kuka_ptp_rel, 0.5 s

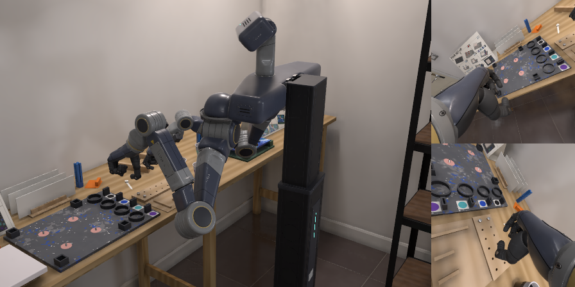R joints 24 37 -60 98 26 -79 13, 498 -22 105, 0 -1 -100, 85 53 -1, 13, tips 17 27 107, 18 67 108, 6 43 74, -10 40 66, -21 39 59. L joints 98 56 -46 127 74 -106 7, 322 381 273, 0 0 -100, -100 0 0, 15, tips 17 -26 107, 17 -68 108, 6 -44 74, -10 -40 66, -21 -39 60. Torso joints 619. Base. Camera -589 1463 934, 45 -82 -36, -88 -48 0

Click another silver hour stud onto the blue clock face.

R: PTP_REL {A1 -11.92, A2 2.19, A3 -0.70, A4 -15.41, A5 2.59, A6 12.69, A7 -4.28}
L: PTP_REL {A1 0.01, A2 0.04, A3 0.06, A4 0.19, A5 0.08, A6 -0.07, A7 0.17}
